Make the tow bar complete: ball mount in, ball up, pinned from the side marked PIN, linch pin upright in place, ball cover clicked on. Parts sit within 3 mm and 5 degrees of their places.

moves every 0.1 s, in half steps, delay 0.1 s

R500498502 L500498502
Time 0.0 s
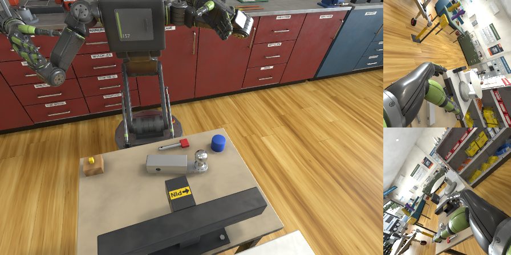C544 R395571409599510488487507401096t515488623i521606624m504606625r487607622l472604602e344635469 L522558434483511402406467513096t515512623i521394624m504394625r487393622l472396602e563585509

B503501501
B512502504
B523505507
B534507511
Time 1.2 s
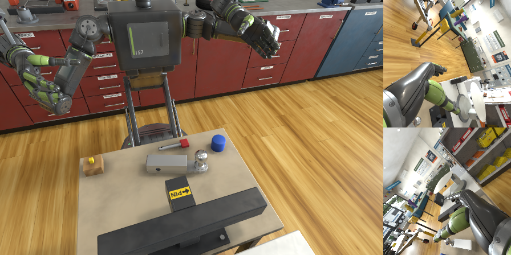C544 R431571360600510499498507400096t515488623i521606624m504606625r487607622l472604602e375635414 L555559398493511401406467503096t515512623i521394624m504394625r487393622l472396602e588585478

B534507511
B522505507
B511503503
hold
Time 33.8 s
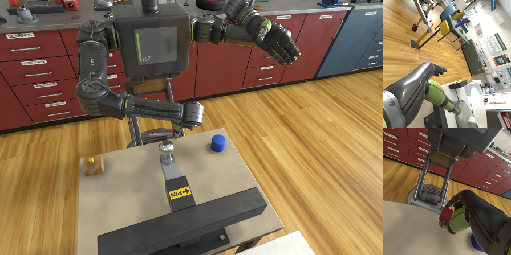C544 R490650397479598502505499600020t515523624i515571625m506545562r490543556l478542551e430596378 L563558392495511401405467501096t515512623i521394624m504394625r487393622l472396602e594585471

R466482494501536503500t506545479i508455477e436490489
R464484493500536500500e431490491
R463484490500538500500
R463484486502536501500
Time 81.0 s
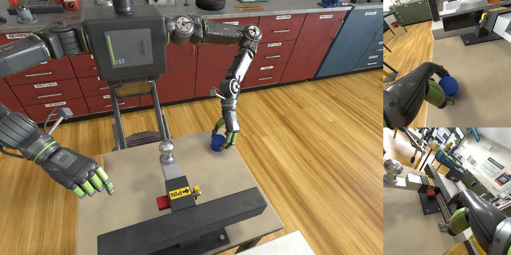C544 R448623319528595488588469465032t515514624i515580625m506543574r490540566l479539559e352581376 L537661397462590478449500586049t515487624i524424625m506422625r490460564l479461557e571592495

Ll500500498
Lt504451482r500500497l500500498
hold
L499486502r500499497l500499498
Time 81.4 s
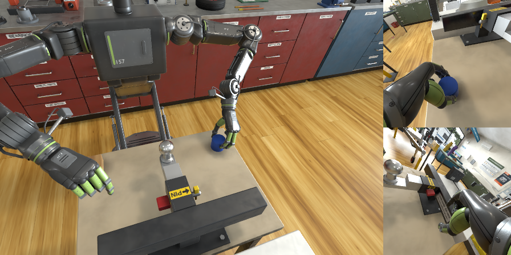C544 R448623319528595488588469465032t515514624i515580625m506543574r490540566l479539559e352581376 L537661397463590478449500586048t516487624i523424625m505422625r490460560l479460554e571592495

L497466501
L492446497
L483436489r500499498l500499498
L469430480
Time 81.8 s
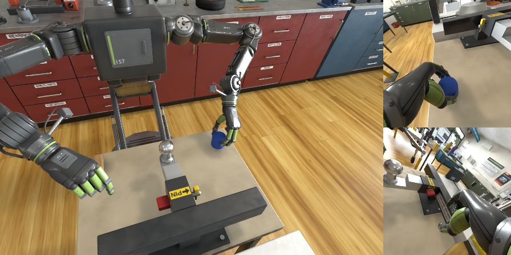C544 R448623319528595488588469465032t515514624i515580625m506543574r490540566l479539559e352581376 L536653396462590478449500586048t516487624i523424625m505422625r490459558l478459552e571590496

L452428468500502500500e506506460
L442430460r500498499
L437430458498502499500
L436432459
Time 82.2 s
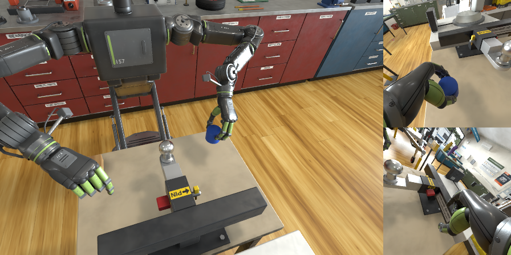C544 R448623319528595488588469465032t515514624i515580625m506543574r490540566l479539559e352581376 L528640390462590478449500586048t516487624i523424625m505422625r490458556l478459551e572591488

L438428460498502499500
L439428458
L437430458500502500500
L437434458500502500500e479490401
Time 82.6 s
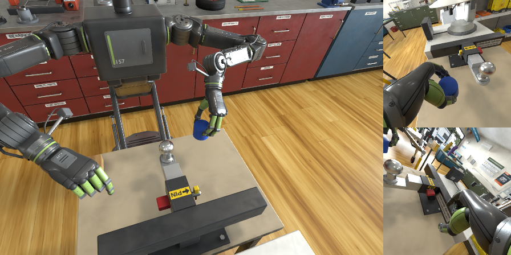C544 R448623319528595488588469465032t515514624i515580625m506543574r490540566l479539559e352581376 L513624379462590477451501587048t516487624i523424625m505422625r490457556l478459551e570594464

L439438458498502499500e473482405
L440452461498502499500t503451482m501525491e469484412
L445470465e466490424
L450484467
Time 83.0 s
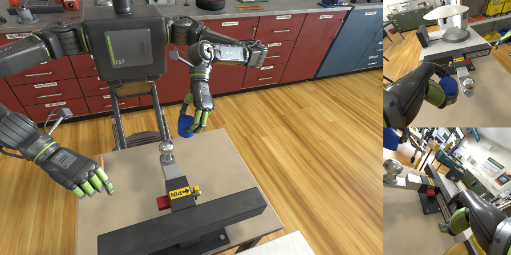C544 R448623319528595488588470465032t515514624i515580625m506543574r490540566l479539559e352581376 L501613371462590478452502588048t515487624i523424625m505422625r490457556l478459551e565592450

L452496468
L457502471
L464502476
L474502484
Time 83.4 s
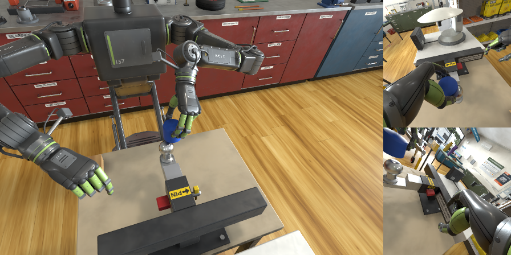C544 R448623319528595488588469465032t515514624i515580625m506543574r490540566l479539559e351581376 L490612363462590478452501588048t514487624i524424625m507422625r490457556l478459551e557592435

L486500493
hold
L501498503
hold
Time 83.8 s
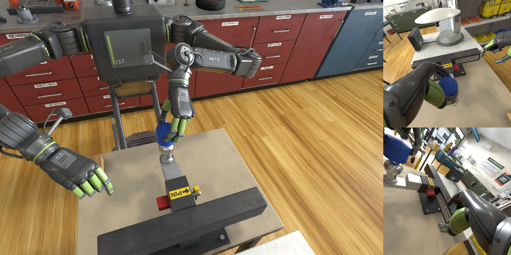C544 R448623319528595488588469465032t515514624i515580625m506543574r490540566l479539559e351581376 L487613361462590478452502588048t514487624i524424625m507422625r490457556l478459551e556592433

hold
hold
Lt506450481
L501498503
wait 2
L502512501503500499500
L501526498
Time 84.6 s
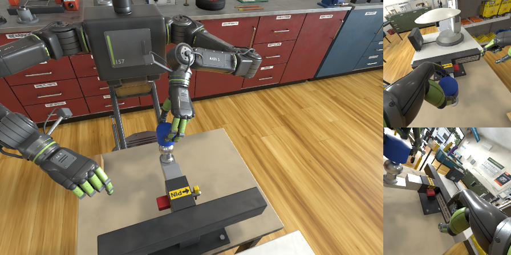C544 R448623319528595488588469465032t515514624i515580625m506543574r490540566l479539559e351581376 L487613361462590478452502588048t514487624i524424625m507422625r490457556l478459551e556592433

L501534498
L500534500
L502536501500500500500
L499536502t507450481e502512505
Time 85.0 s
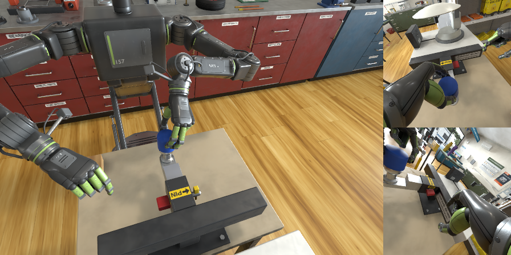C544 R448623319528595488588469465032t515514624i515580625m506543574r490540566l479539559e351581376 L488622360463590479452501588048t514487624i524424625m507422625r490457556l478459551e556597434

L501530503
L501524503
L499522502
L499522502
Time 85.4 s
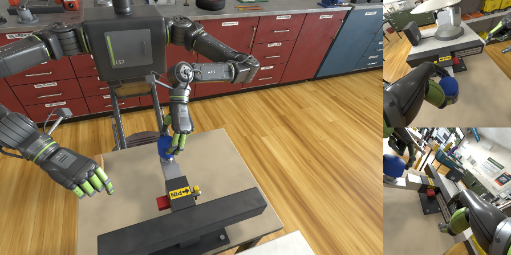C544 R448623319528595488588469465032t515514624i515580625m506543574r490540566l479539559e351581376 L488627360463590478452501588048t516487624i524424625m507423625r490457556l478459551e556598435

L501528503
L501534503
L501534503
L499532502
